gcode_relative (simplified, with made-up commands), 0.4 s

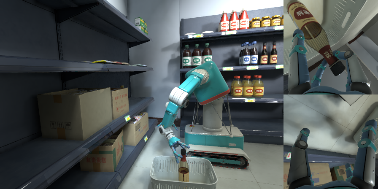R 390 136 262, 11 35 -93, 28 89 37, 126, tips 0 -73 123, 95 0 110, 0 72 123, -95 0 110. L 229 563 251, -61 57 -56, -68 -73 0, 20, tips 0 16 123, 85 0 117, 0 -17 122, -84 0 118. Camera 176 1565 772, 29 -95 -13, -96 -29 -4

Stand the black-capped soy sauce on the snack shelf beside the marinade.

T2 G91 G1 X8.7 Y23.9 Z69.7 A-0.3 B-0.1 C-4.2 S5.0
T2 M100 (index) -4.6 0.0 2.9
T2 M100 (ring) -2.5 0.0 -1.1
